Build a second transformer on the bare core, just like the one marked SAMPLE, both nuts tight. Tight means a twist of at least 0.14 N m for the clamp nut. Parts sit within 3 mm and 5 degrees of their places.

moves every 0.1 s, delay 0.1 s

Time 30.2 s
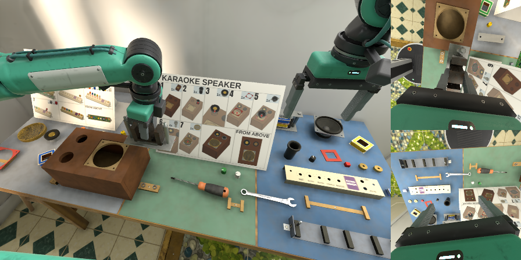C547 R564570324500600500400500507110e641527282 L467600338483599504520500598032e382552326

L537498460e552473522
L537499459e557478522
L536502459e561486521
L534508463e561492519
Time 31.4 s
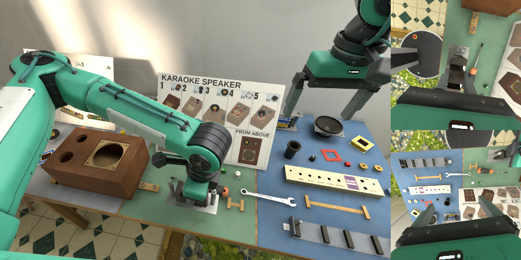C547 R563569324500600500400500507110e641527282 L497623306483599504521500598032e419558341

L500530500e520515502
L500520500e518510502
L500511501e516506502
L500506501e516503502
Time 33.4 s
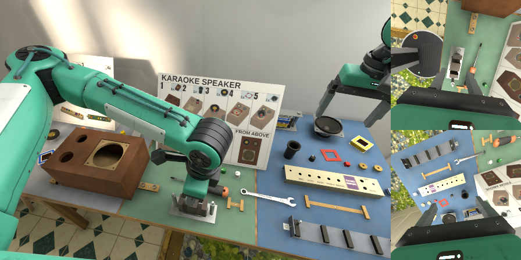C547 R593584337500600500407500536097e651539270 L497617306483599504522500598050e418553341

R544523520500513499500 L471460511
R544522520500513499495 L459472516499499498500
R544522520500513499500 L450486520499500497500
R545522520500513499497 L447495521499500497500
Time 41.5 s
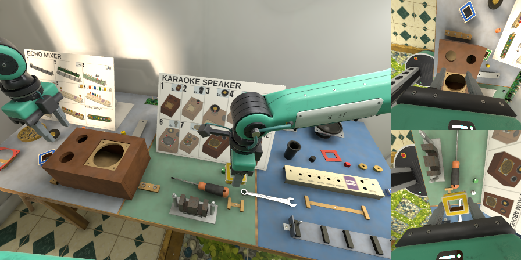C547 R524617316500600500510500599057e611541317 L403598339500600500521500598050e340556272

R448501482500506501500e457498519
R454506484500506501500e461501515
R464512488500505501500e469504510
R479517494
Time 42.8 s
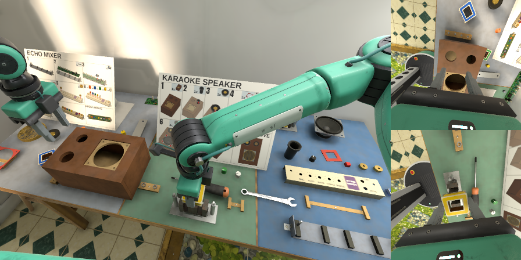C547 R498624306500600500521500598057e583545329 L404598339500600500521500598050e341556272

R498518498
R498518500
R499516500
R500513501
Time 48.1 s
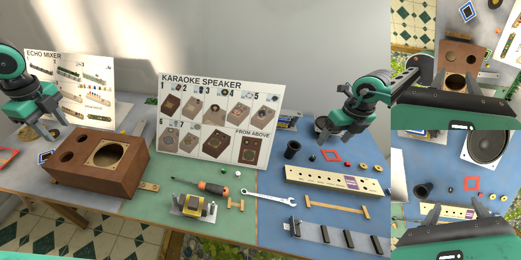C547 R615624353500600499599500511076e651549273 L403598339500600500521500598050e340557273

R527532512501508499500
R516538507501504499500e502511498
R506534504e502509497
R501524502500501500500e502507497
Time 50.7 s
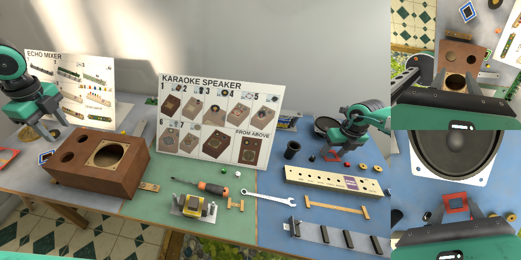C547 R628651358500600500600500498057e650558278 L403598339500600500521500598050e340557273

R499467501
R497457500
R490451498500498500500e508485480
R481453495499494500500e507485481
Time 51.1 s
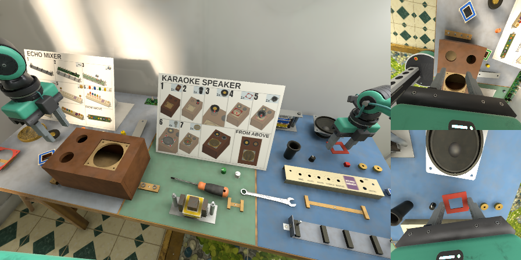C547 R627636357500600501600500499057e651555275 L403598339500600500521500598050e340557272

R468465489499490500500e506488483
R457478485499488500500
R450490483499486500500
R447497482499485501500
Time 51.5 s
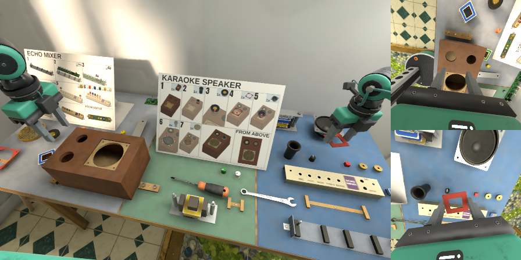C547 R613621352501600501599499513057e652549272 L403598339500600500521500598050e340557273

R447501481499484501500
R447501481500484501500e500496499
R447501481500484500500
R447501481499485500500
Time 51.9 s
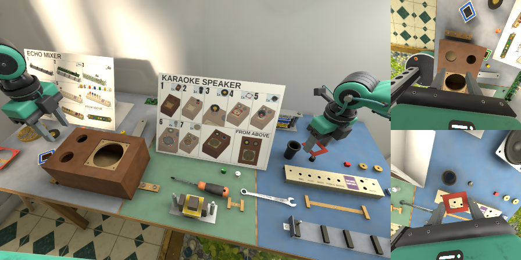C547 R592621343501600501593499536057e649547276 L403598339500600500521500598050e340557273

R447502481499485500500
R447501482500484501500
R447501482500484501500e490496515
R447501481499485501500e486495519
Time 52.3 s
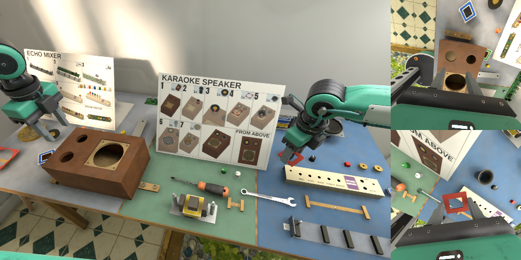C547 R570621334501600501583499556057e644545286 L403598339500600500521500598050e340557273

R447501481499485500500e483496522
R447501481500484500500e480496523
R448502481500484500500e477496524
R448501482499485501500e475496524
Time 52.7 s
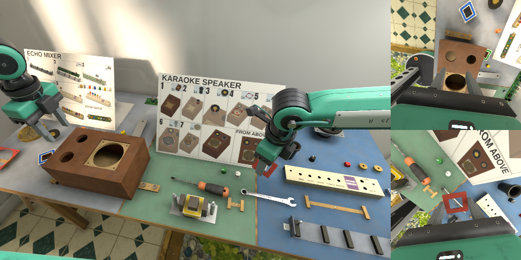C547 R548621325501600501568499574057e632543300 L403598339500600500521500598050e340556272

R447501481499485501500e469498526
R448501481500485500500e465498526
R448502481500484500500e462497525
R448501482500484501500e460496522
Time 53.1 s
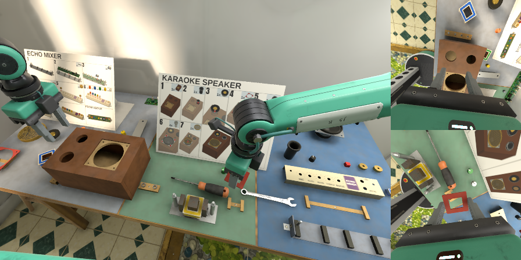C547 R529621317501600500552499585057e615542315 L403598339500600500521500598050e340557272

R447501481500485501500
R448502482500485500500
R455507484499487500500
R464512487499490500500
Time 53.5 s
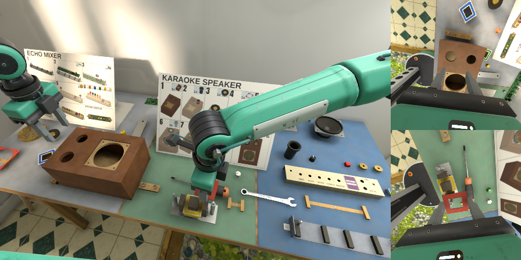C547 R505621307501600501529499596057e592541326 L404598339500600500521500598050e340557272

R480517493500494501500
R493518499
R499513501
hold
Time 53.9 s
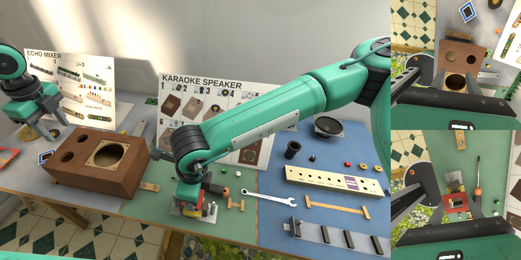C547 R498627304500600500522500598057e581546330 L404598339500600500521500598050e341557273

R499503502
hold
hold
R499501501
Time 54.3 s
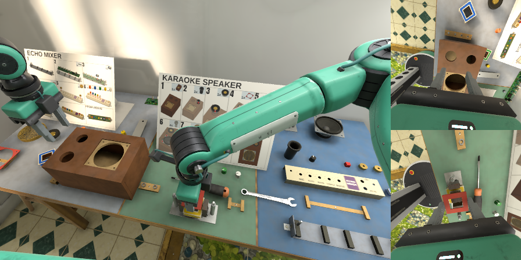C547 R498628305500600500522500598057e581547330 L404598339500600500521500598050e341557273

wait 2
R500509502
R500516502
R499519501
R499517501e503504499
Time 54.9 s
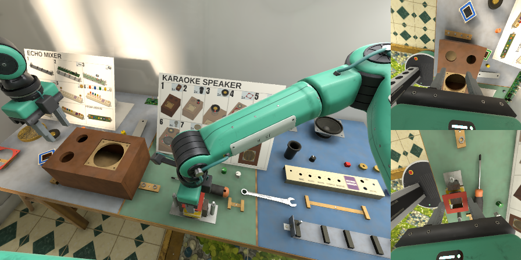C547 R498632305500600500522500598057e581549330 L404598339500600500521500598050e340557273

R499513501
R499510502
hold
R499504501
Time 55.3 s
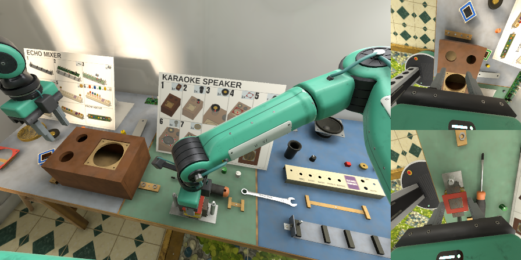C547 R498636305500600500522500598057e580551331 L404597339500600500521500598050e341557273

hold
hold
hold
R499508501
R499513501
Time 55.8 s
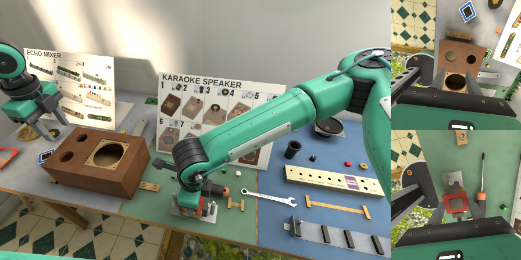C547 R498637305500600500522500598057e580551331 L404597339500600500521500598050e341557273

R499514501
R499510501
R500506501
hold
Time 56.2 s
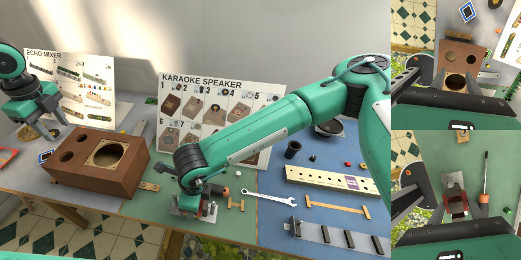C547 R498641305500600500522500598057e579554331 L404597339500600500521500598050e341557273

hold
R499503501500500499519 L491505504500504500503
R499502501 L481509508500509500508
R499494501500500500500 L471513511500514500500
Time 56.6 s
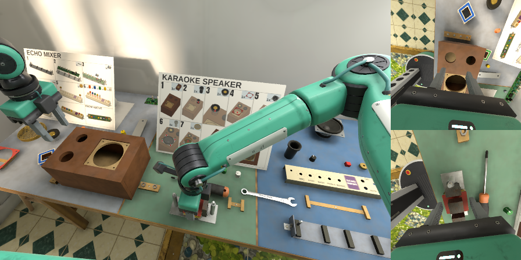C547 R498641305500600500522500598076e579554331 L401598340500600500525500597058e340557272

R500484502 L466515513500518500505
R503472503 L463516514500519500500
R507463504 L463517514500519500505
R519462507 L463517514500519500500
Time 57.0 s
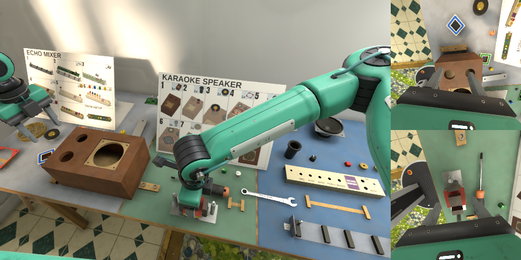C547 R499632305500600500522500598076e581550330 L387604345500600500549500587068e339558268

R531468511e548472481 L463517514500520500505
R541480514 L463517514500519500500
R546492516 L463519514500519500505
R549499516 L463526514501519500500
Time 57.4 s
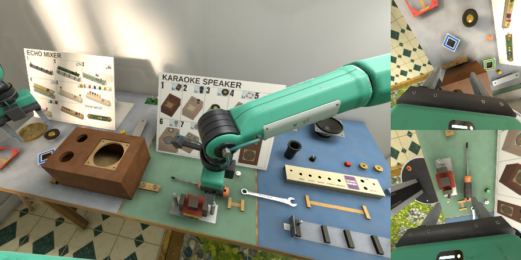C547 R513620310500600501522499598076e596540324 L372611350501600499571500570078e339559266

R549501516499500499500 L466533513501518501500
R548501516e556500462 L473539510500514501500e499499498
R547502516e554499459 L481543508500510500500
R546502515e550500457 L489545506
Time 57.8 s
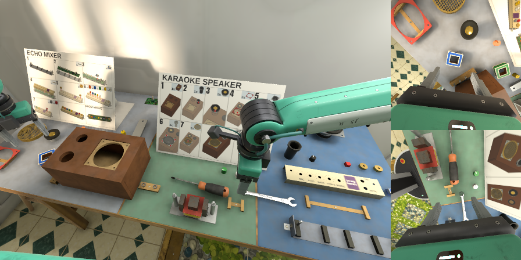C547 R534620316500600500522500598076e618541312 L359625354500600499586500551078e339561266

R541501513 L495545502500502500503
R531501511 L498536501
R520502508 L499526502
R509502505 L499516502
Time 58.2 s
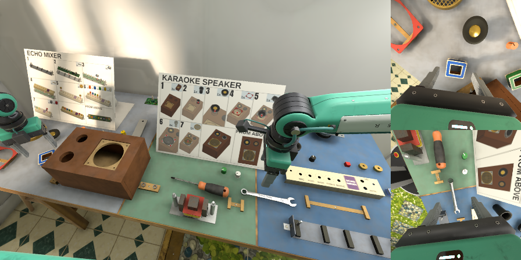C547 R550620321500600500522500598076e633542300 L357640355500600500587500549081e339563270

hold
L499504501
hold
R500501501
hold
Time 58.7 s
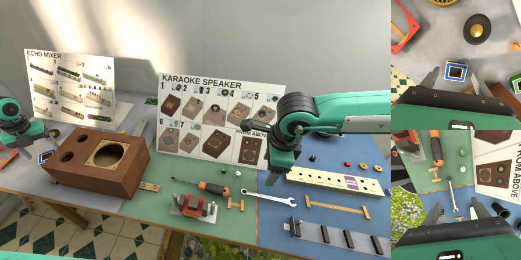C547 R551620322500600500522500598076e634542298 L357643355500600500587500549081e340563270

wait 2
L499502502
L499503501
L500508499
L501514497500499500500
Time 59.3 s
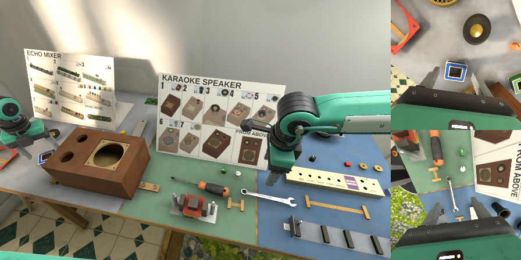C547 R551620321500600500522500598076e635542298 L357643355500600500587500549081e340563270

L501517498
L500516500
L499512501
hold
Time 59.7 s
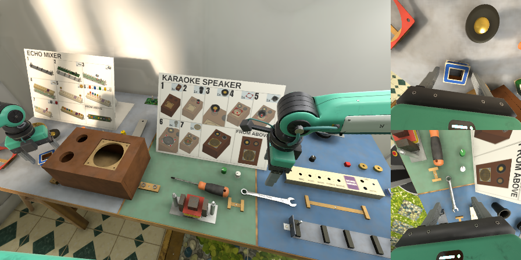C547 R551620321500600500522500598076e635542298 L358649354500600500587500549081e340564271

L499504501
L499503501500500500469
hold
hold
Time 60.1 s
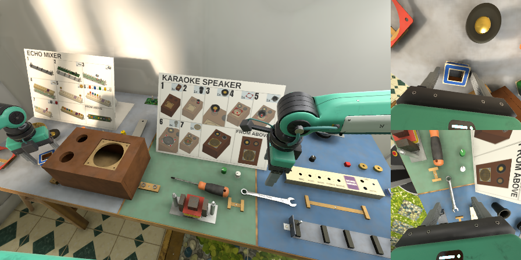C547 R551620321500600500522500598076e635542298 L358649354500600500587500549066e340564271

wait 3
L499502501500500500504
L499501501
L499493501
L499483502
L499469502
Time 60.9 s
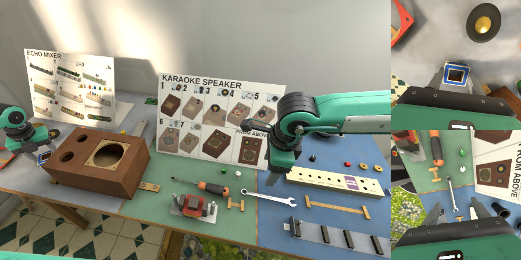C547 R551620321500600500522500598076e635542298 L358648353500600500587500549058e340564270

L500457502
L500450501
L502449500
L510451498499498499500
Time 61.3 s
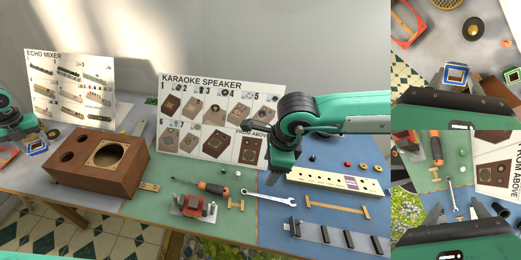C547 R552620321500600500522500598076e635542298 L358631353500600501587500549058e339562266

L520456494499496500500
L533469490499494500500
L543481486500493500500
L549493484500492499500
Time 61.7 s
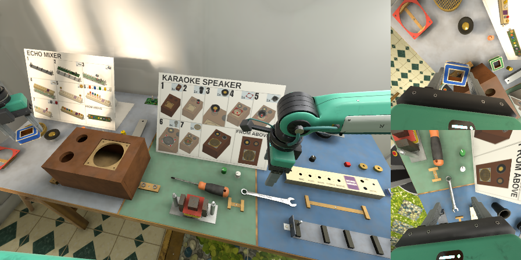C547 R551620321500600500522500598076e635542298 L367612351500600500584500554058e338560264

L551499483499491499500e501496503
Re510499488 L552502483499491499500e502495508
L552503484499491499500
L552502483499491499500
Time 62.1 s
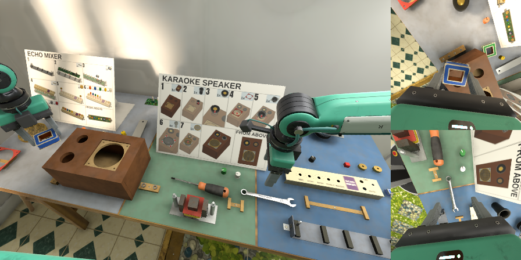C547 R551621322500600500522500598076e634542298 L388610343499600500577500564058e338559266

L552502483499491499500
L551502483500491499500
L551502483500491499500
L551502483499491499500
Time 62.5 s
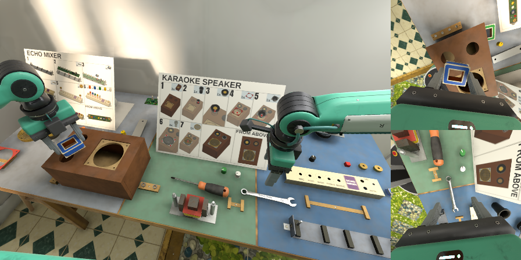C547 R551620321500600500522500598076e634542298 L410610336500600500568500574058e341559274

L552502484499491500500e519493543
L552502484499491500500
L551501483500491499500
L551502483500491499500
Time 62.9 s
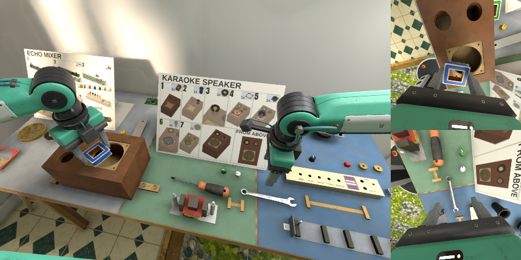C547 R551620321500600500522500598076e634542298 L432610328499600500557500582058e347558289

L551501483500492499500
L551501483499492499500e545491555
L551501483499491499500
L551501483499491500500
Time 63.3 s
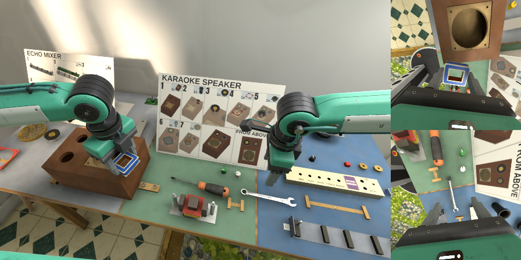C547 R551620321500600500522500598076e634542298 L454610321500600500546500589058e360557308

L551501484500491500500
L550501484500491499500
L550502483500491499500
L549505483500491499500
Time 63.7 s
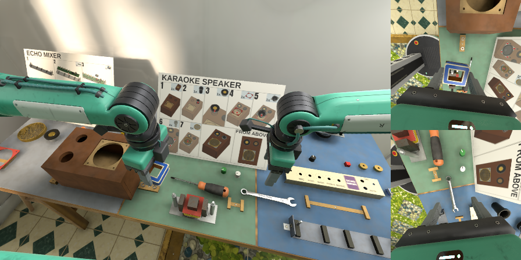C547 R551620321500600500522500598076e634542298 L473610314499600500535500594058e381556326

L546510485499492499500e572497530
L534522490499494499500
L521532494500496499500
L509532498
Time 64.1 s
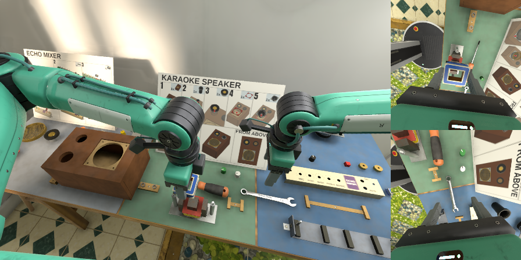C547 R551620321500600500522500598076e633542298 L495614307500600500523500597058e403557337

L502524501
L499513502
L499506501
hold
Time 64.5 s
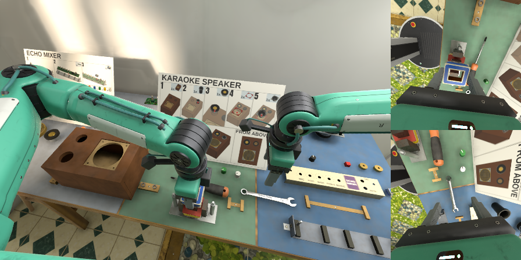C547 R551620321500600500522500598076e634542298 L497624306500600500521500598058e407563338

L499502502
hold
hold
hold
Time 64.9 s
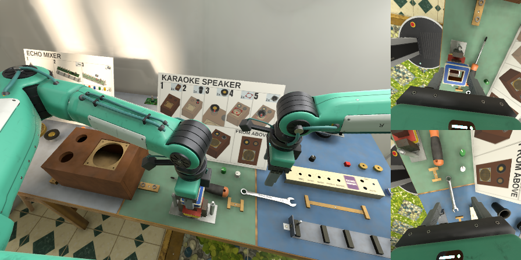C547 R551620321500600500522500598076e634542298 L497625306500600500521500598058e407564338

hold
L499500501
hold
hold
L499501501
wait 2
L499507501
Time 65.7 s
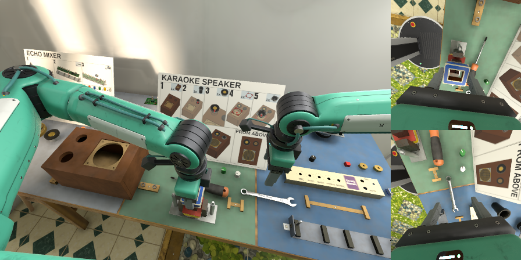C547 R551620321500600500522500598076e634542298 L497624306500600500521500598058e407563338

L499514501
L499519501
L499519502
L499516501
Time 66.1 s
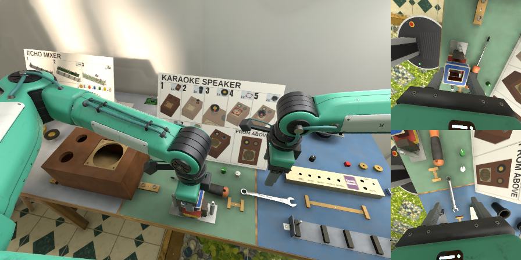C547 R551620321500600500522500598076e634542298 L497630306500600500521500598058e407566338

L499512501
L498510501
L499508502
L499505501
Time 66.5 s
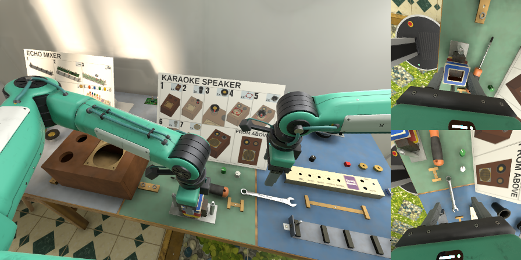C547 R551620321500600500522500598076e634542298 L497635306500600500521500598058e407570338

L499503501
hold
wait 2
L499506501
L499511501
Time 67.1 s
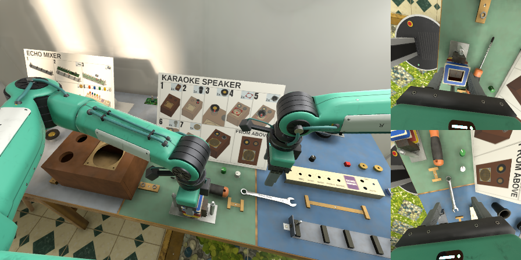C547 R551620321500600500522500598076e634542298 L497635306500600500521500598058e407570338

L499512501
L499509501
L499505501
hold
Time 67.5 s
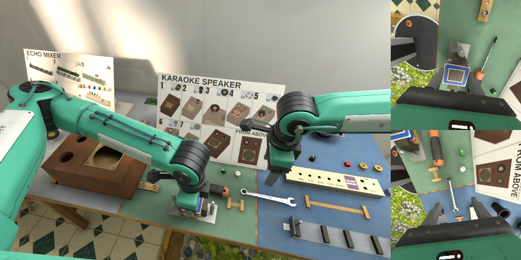C547 R551620321500600500522500598076e634542298 L497639306500600500521499598058e407573337

hold
R497501496 L499502501500500500519
R495501490
R492501483 L499496501
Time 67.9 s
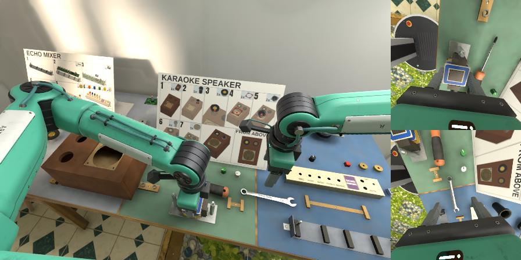C547 R550620320500600500522500598076e634542298 L497639306500600500521500598058e408573337

R491501480 L499489501
R492501482 L499479501
R494501487 L499472501
R496502494 L499470502499500500500e514475506
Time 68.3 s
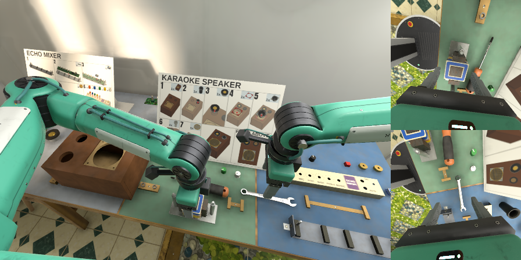C547 R548620312501600500522500598076e633542299 L497633306500600501521499598077e408570338

L499472502e516476505
L499478501
L499486501
L498495501
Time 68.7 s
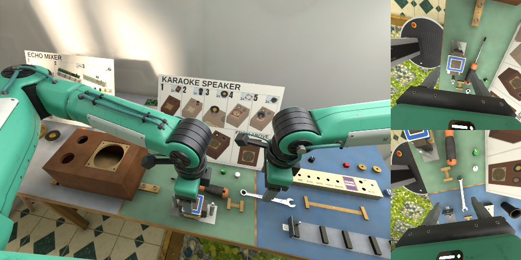C547 R547622311500600500522500598076e632543300 L497623306500600500521500598077e407563338

hold
hold
hold
B500498503
B501493513
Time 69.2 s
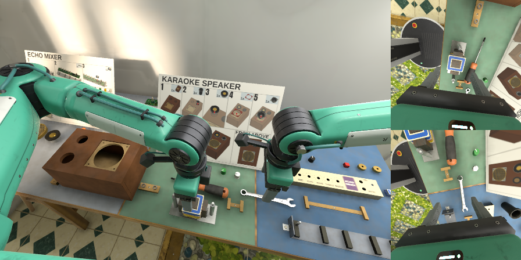C547 R547622311500600500522500598076e632543300 L497622306500600500521500598077e407562338

B502485528
B503476542
B504469554
B505465564
